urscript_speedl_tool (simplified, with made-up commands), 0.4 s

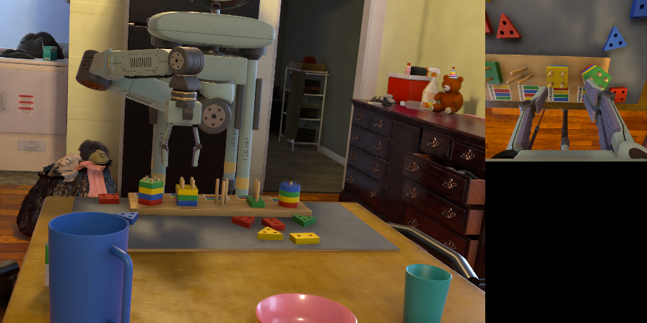R -133 311 1484, 0 100 -1, -97 0 -24, 63. Base. Camera 451, 2 20 98, 100 -8 0

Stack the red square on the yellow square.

speedl(in_tool([-0.073, 0.189, 0.060, -0.01, -0.01, -0.07]), a=5)
rq_move(120)
set_base([0.000, 0.000, 0.000])
